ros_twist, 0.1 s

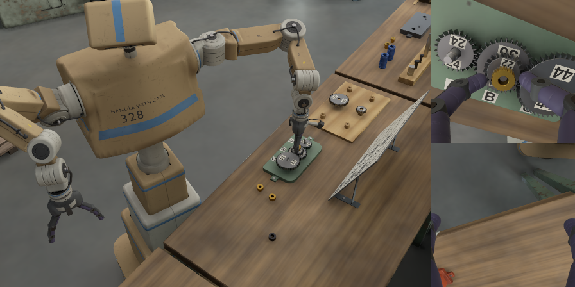R 316 -354 237, 0 0 -100, 0 100 0, 126, tips 0 -74 146, 0 74 147. L 268 489 69, 0 0 -100, 69 -72 0, 33, tips 0 25 146, 0 -25 147. Base. Camera 1239 -347 1308, -65 33 -69, 50 86 -6

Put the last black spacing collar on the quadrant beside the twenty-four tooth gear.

right_twist: {linear: {x: 0.000, y: 0.000, z: 0.000}, angular: {x: 0.00, y: 0.00, z: 0.00}}
right_gripper: {position: 0.126}
right_thumb: {thumb_x: 0.000, thumb_y: 0.000, thumb_z: 0.000}
right_index: {index_x: 0.000, index_y: 0.000, index_z: 0.000}
left_twist: {linear: {x: 0.002, y: -0.001, z: 0.011}, angular: {x: 0.00, y: 0.01, z: 1.68}}
left_gripper: {position: 0.034}
left_thumb: {thumb_x: 0.000, thumb_y: 0.000, thumb_z: 0.000}
left_index: {index_x: 0.000, index_y: 0.000, index_z: 0.000}
cmd_vel: {linear: {x: 0.000, y: 0.000}, angular: {z: 0.00}}
